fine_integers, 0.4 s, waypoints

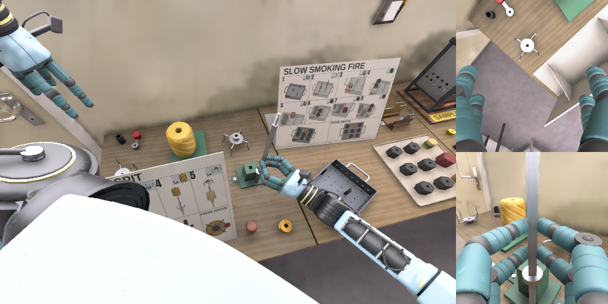R 417 95 152, 16 99 0, 99 -16 0, 4, tips 19 -9 130, 19 10 131, -19 10 131, -19 -10 130. L 200 521 387, 0 0 -100, 0 -100 0, 112, tips 19 66 131, 19 -66 131, -19 -66 131, -19 66 131. Base. Head 32 57. Camera 111 38 674, 46 28 -84, 52 -85 0
41681,9533,15151,-13240,-11233,-13268,351,1860,-923,12977,1857,1049,13055,-1857,1027,13059,-1857,-955,13029,20019,52141,38721,31397,-1,-36,11170,1857,6611,13104,1857,-6613,13102,-1857,-6613,13102,-1857,6614,13101,0,0,0,5514,9995

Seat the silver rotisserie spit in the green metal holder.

41698,9491,16729,-13239,-11229,-13265,0,1859,1953,11094,1857,-3151,9556,-1857,-3152,9668,-1857,3167,9658,19999,52118,38736,31409,-1,-19,11170,1857,6612,13103,1857,-6616,13100,-1857,-6616,13100,-1857,6616,13100,-32,-3,0,5497,9972
